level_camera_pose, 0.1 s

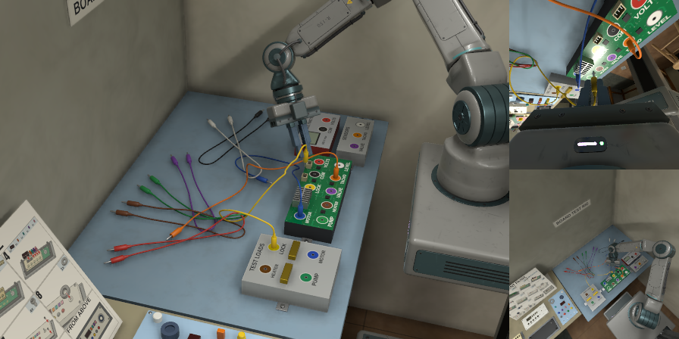R 127 865 1273, 27 82 -50, 92 -7 40, 10. Base. Camera 1008, 1 58 81, 100 -1 0
R532716568527582450592493540010 B500500500

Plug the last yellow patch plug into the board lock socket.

R535720570533578447586498552000
